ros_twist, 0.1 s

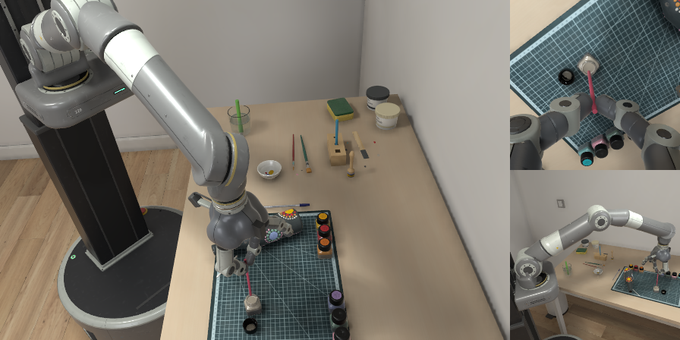R 778 -24 172, -1 7 -100, -14 99 7, 1, tips 0 -14 176, 30 106 171, 0 10 178, -30 106 171. Camera 1246 -362 893, -59 49 -65, 70 71 -9

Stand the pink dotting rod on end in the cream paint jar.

twist: {linear: {x: 0.000, y: 0.000, z: -0.099}, angular: {x: 0.00, y: 0.00, z: 0.00}}
gripper: {position: 0.000}
thumb: {thumb_x: 0.000, thumb_y: 0.000, thumb_z: 0.000}
index: {index_x: 0.000, index_y: 0.000, index_z: 0.000}
middle: {middle_x: 0.000, middle_y: 0.000, middle_z: 0.000}
ring: {ring_x: 0.000, ring_y: 0.000, ring_z: 0.000}
